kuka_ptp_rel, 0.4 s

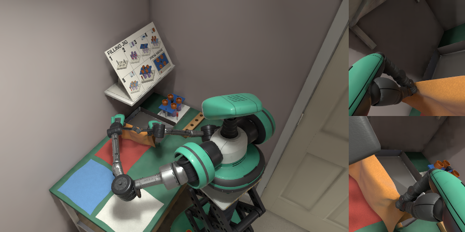R joints 51 -18 -61 87 -19 -115 82, 467 152 151, 23 5 -97, 86 -48 18, 0, tips 16 47 124, 25 45 124, 8 57 127, -10 43 56, -22 42 51. L joints 58 62 -51 94 85 -32 -14, 628 241 151, 35 -24 -90, -76 49 -43, 0, tips 13 -47 124, 23 -45 124, 7 -58 126, -10 -43 56, -22 -42 51. Torso joints 241. Base. Camera -395 659 1273, 56 -44 -70, -61 -79 1

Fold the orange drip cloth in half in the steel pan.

R: PTP_REL {A1 5.19, A2 0.99, A3 -3.12, A4 -6.97, A5 6.14, A6 1.16, A7 9.25}
L: PTP_REL {A1 1.01, A2 -8.99, A3 1.12, A4 -11.37, A5 8.98, A6 -1.96, A7 -16.44}
L: GRIP(0.6)
